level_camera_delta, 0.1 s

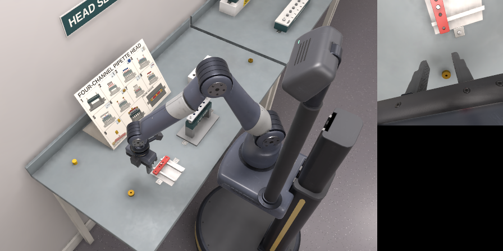R -168 1164 685, 0 100 0, 84 0 -55, 42. Base. Camera 1262, 0 79 61, 100 -1 0

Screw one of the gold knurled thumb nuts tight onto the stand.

R471519463499500501500 B500500500
